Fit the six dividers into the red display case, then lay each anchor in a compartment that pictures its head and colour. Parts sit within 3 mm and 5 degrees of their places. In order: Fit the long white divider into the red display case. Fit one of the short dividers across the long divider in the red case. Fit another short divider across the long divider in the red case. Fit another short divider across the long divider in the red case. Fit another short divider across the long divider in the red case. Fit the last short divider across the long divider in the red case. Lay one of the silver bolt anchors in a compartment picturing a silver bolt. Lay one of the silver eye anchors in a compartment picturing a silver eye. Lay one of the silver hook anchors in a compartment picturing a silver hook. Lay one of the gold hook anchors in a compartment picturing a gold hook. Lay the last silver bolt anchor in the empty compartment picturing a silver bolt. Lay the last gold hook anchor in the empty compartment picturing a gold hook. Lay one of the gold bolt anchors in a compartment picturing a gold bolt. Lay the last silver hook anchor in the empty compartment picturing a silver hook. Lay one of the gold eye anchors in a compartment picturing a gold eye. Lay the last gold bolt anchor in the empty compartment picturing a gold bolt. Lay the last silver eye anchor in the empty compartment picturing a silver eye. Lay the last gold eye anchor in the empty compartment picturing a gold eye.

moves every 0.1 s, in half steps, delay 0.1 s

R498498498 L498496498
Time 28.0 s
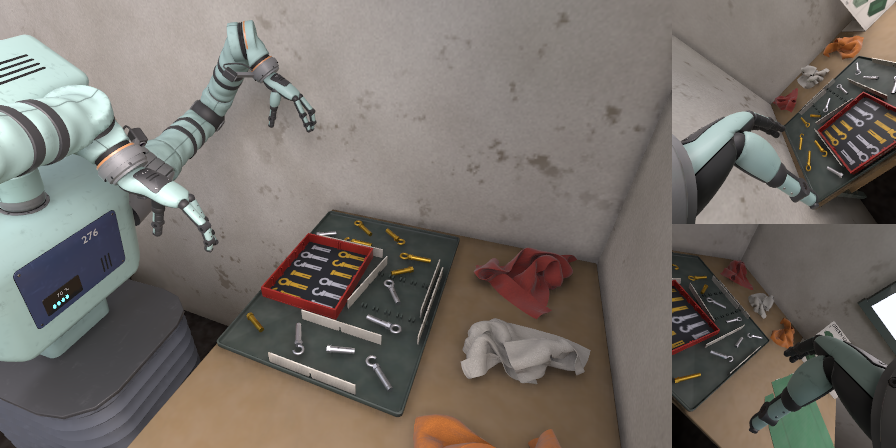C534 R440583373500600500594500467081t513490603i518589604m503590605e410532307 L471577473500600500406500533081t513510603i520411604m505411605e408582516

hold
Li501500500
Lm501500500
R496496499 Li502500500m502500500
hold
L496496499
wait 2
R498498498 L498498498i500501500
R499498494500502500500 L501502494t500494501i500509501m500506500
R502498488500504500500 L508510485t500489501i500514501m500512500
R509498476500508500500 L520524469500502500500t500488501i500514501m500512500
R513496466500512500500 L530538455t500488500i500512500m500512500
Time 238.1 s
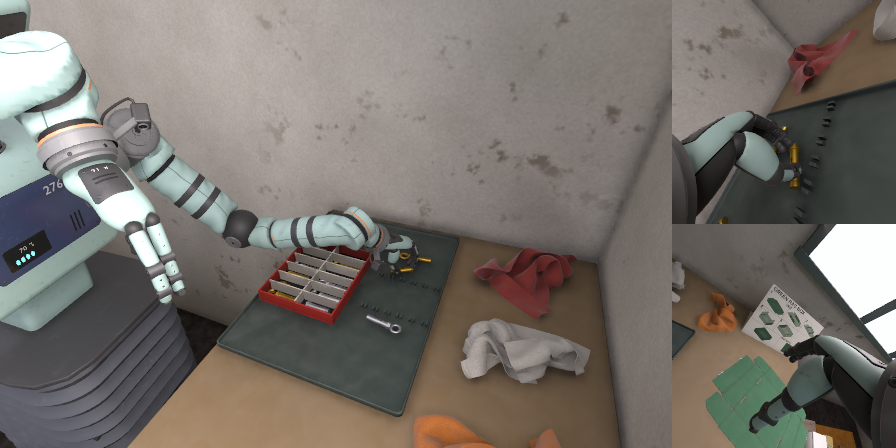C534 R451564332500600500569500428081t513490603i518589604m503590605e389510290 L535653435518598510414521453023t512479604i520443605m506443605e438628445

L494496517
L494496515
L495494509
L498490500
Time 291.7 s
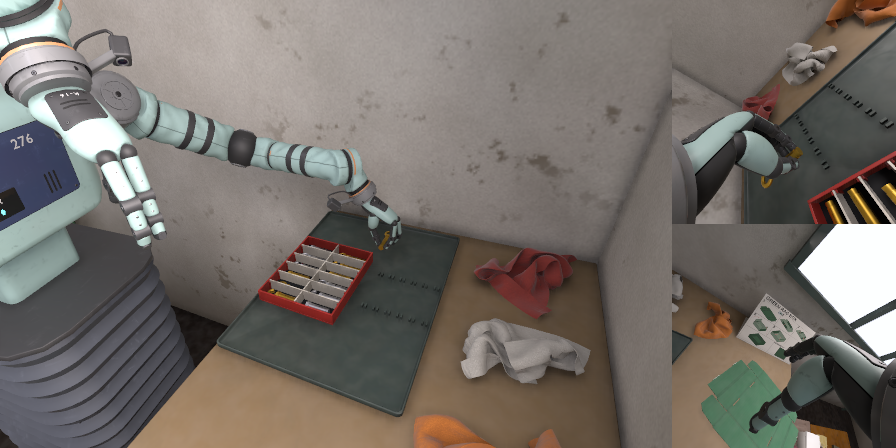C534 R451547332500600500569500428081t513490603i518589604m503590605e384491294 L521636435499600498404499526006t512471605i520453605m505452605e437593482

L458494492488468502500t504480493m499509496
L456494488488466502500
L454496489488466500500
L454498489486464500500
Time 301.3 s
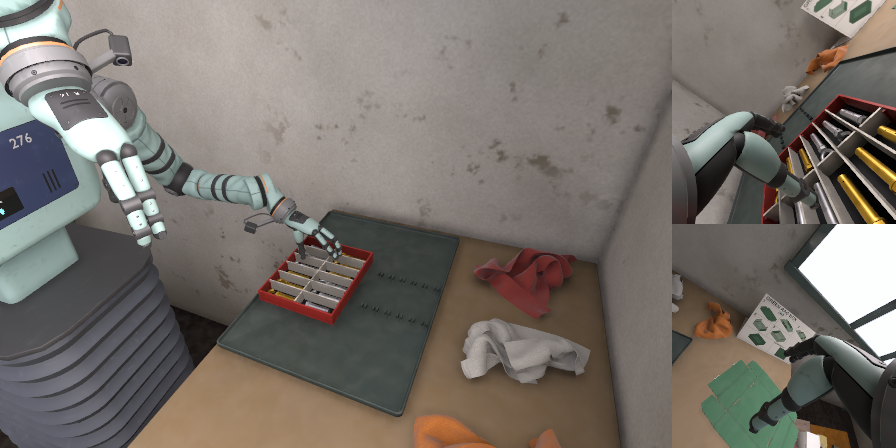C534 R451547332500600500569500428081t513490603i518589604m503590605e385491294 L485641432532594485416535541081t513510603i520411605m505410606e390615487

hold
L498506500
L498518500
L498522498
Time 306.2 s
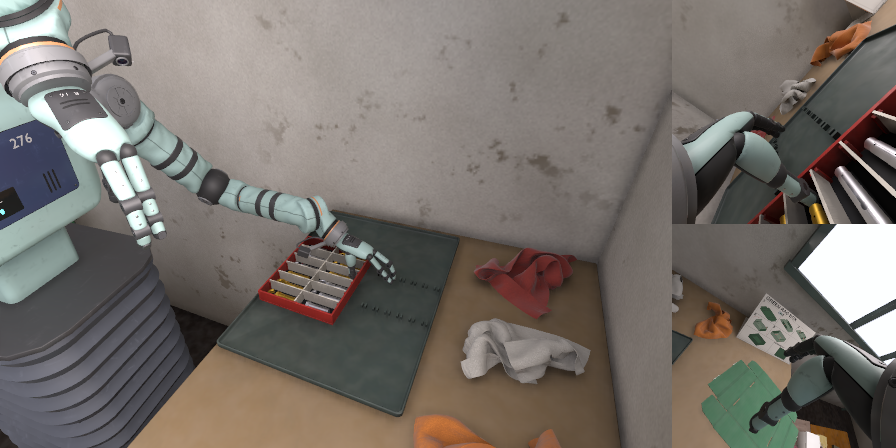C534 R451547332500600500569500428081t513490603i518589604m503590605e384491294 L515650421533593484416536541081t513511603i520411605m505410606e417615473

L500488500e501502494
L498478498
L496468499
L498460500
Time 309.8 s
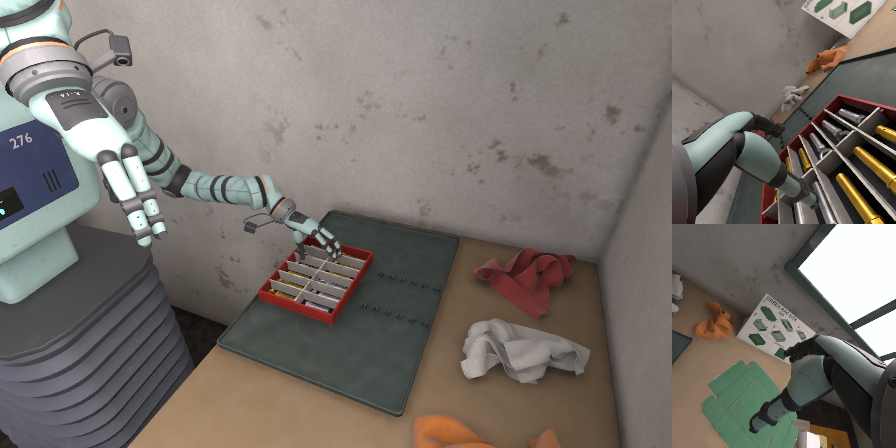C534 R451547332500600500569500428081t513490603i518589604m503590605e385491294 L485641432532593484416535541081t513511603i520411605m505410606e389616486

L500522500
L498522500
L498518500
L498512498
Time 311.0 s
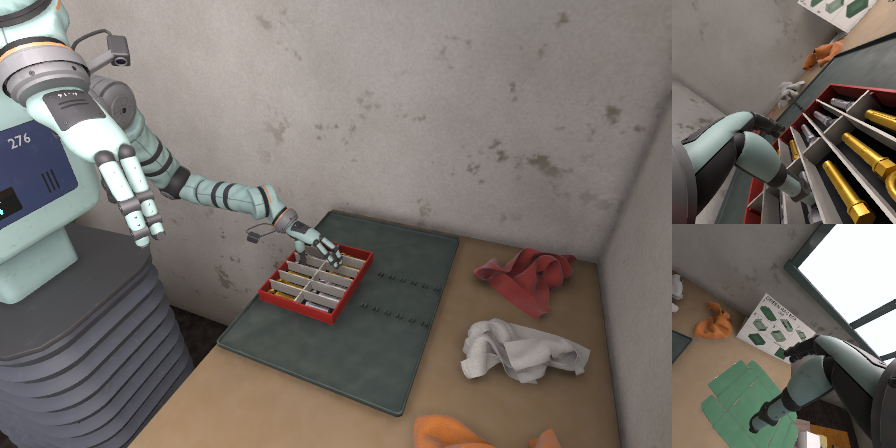C534 R451547332500600500569500428081t513490603i518589604m503590605e385491294 L486648433532594485416535541081t514510603i520411605m505410606e388617485

L498484500e497504494
L498474500e499502496
L498466498e505498503
L498464498
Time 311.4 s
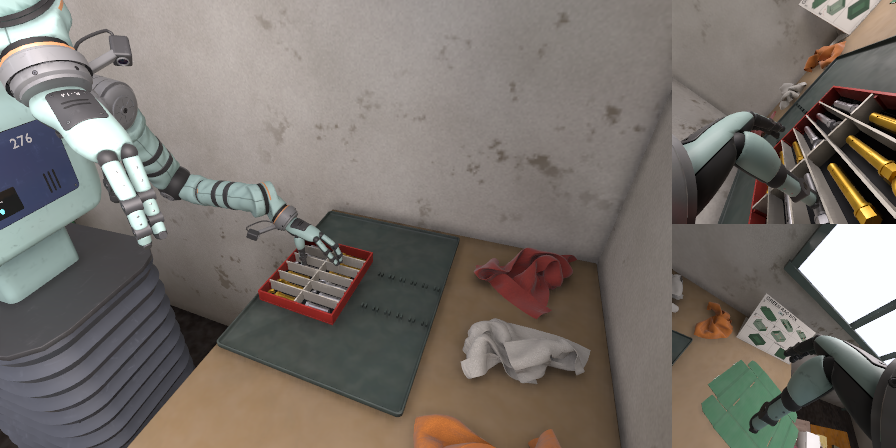C534 R451547332500600500569500428081t513490603i518589604m503590605e385491295 L486644433532593484416536541081t513510603i520411605m505410606e388617485

L498478498
hold
L498496500
hold
L498494500
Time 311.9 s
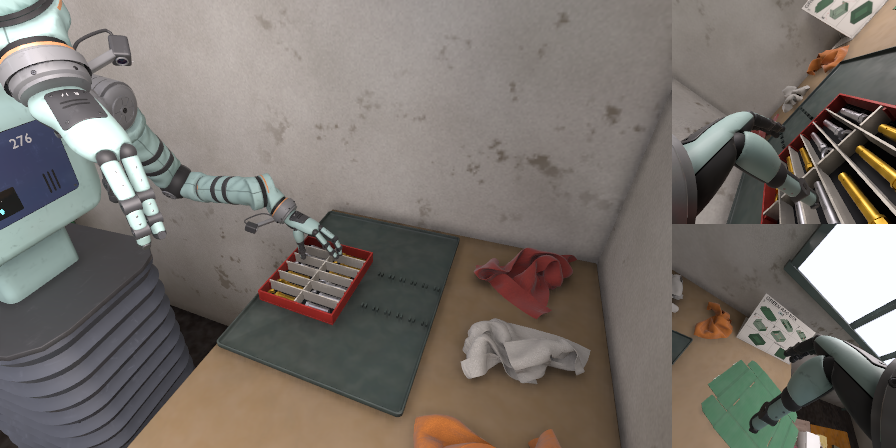C534 R451547332500600500569500428081t513490603i518589604m503590605e385491295 L485641433532593484416536541081t513510603i520411605m505410606e389616486

L498482500502500502500
L502464502503500508500
L516440510509500523500
L529428520518500540500
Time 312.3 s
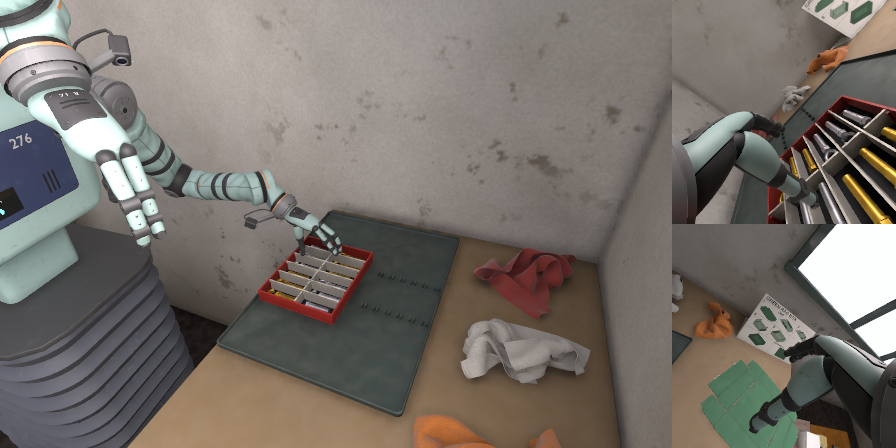C534 R451547332500600500569500428081t513490603i518589604m503590605e385491294 L486636434528595486414531541081t513510603i520411605m505410606e396613488

L540442526526500553500
L545462530529500558500
L534478525523500547500
L518486515514500528500
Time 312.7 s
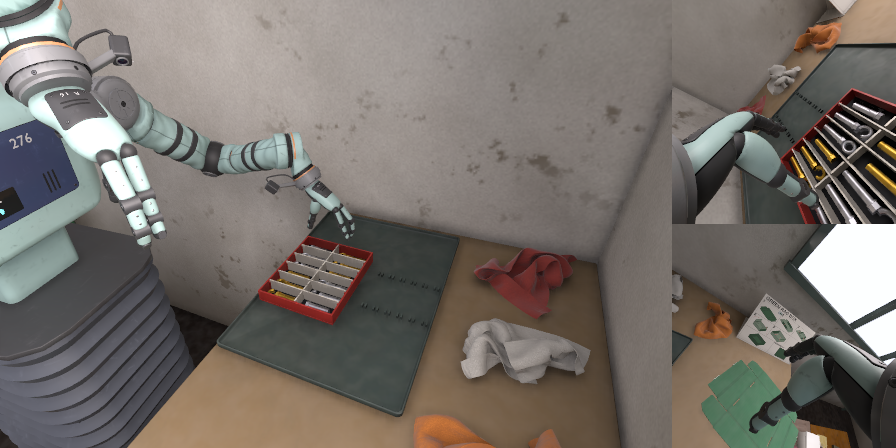C534 R452547332500600500569500428081t513490603i518589604m503590605e385491295 L494626440490599504410489543081t513510603i520411604m505410606e423598491

L505492507508500513500
L498494502
hold
hold
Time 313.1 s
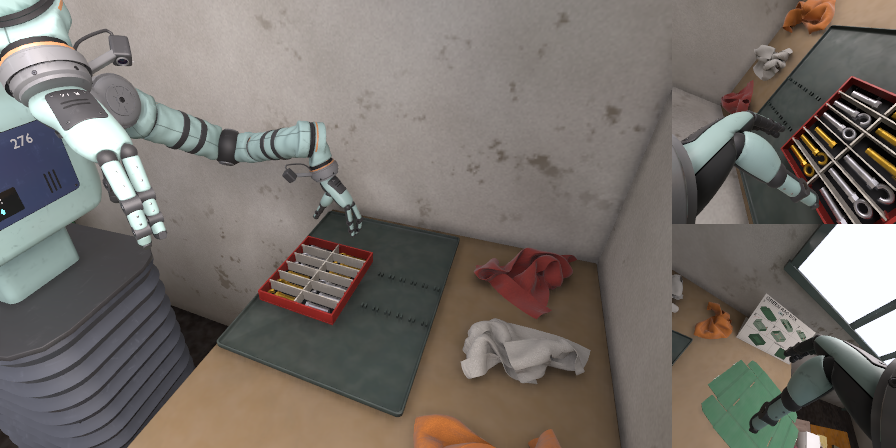C534 R451547332500600500569500428081t513490603i518589604m503590605e384491294 L495625442481598509412479542081t513510603i520411604m505410606e426596491

hold
hold
hold
hold
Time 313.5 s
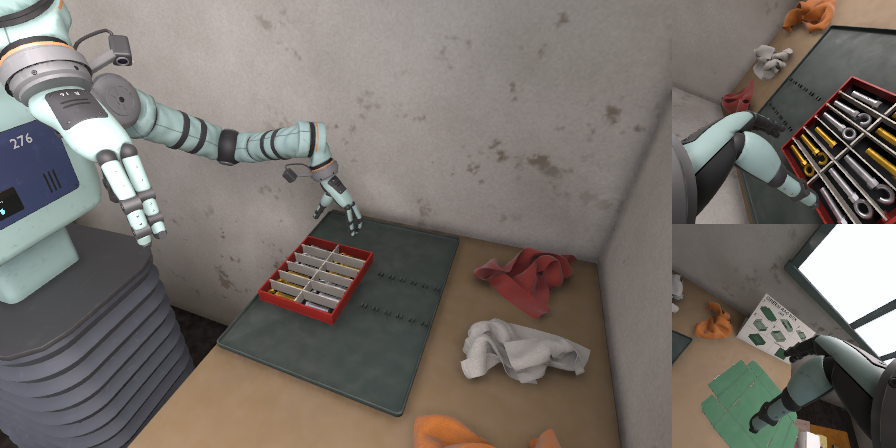C534 R451547332500600500569500428081t513490603i518589604m503590605e384491294 L495625442481598509412479543081t513510603i520411604m505410606e426596491

hold
hold
hold
hold
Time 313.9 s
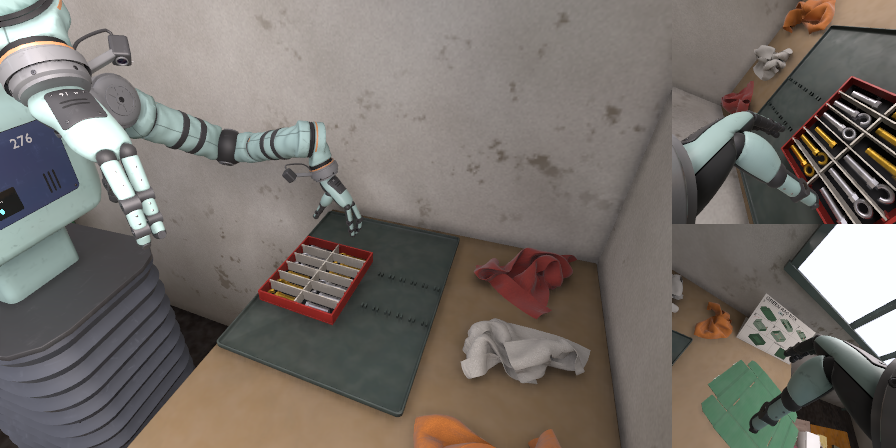C534 R451547332500600500569500428081t513490603i518589604m503590605e384491294 L495625442481598509412479542081t513510603i520411604m505410606e426596491

hold
hold
hold
hold
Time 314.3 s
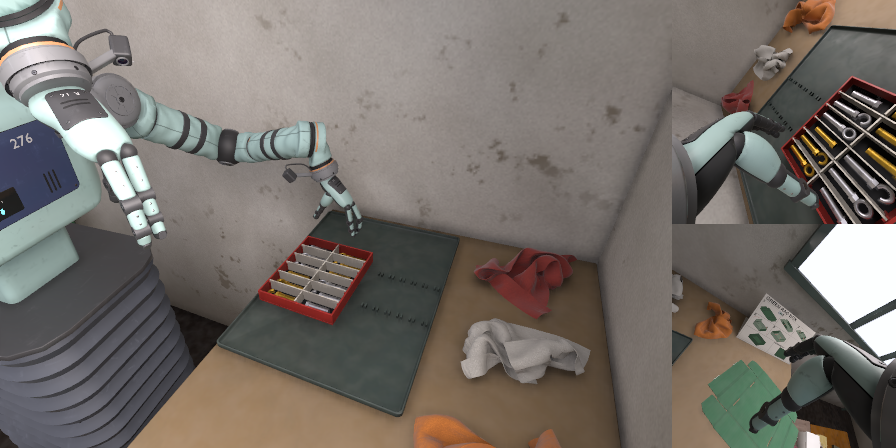C534 R451547332500600500569500428081t513490603i518589604m503590605e384491294 L495625442481598509412479542081t513510603i520411605m505410606e426596491

hold
hold
hold
hold
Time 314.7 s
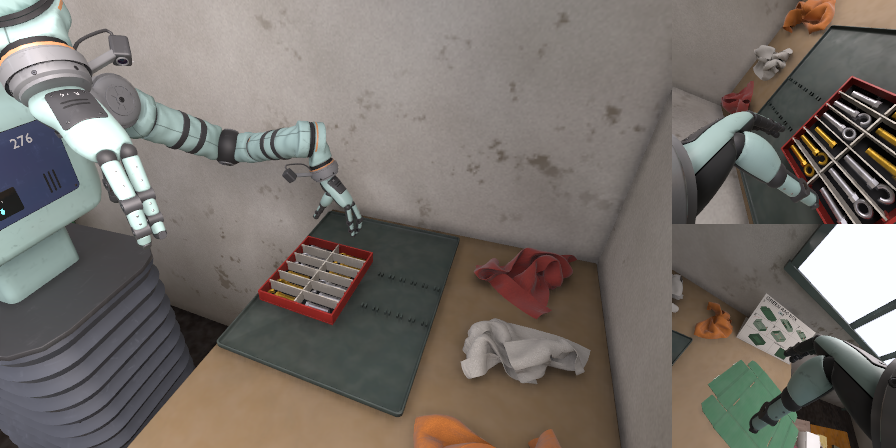C534 R451547332500600500569500428081t513490603i518589604m503590605e384491294 L495625442481598509412479542081t513510603i520411604m505410606e426596491

done
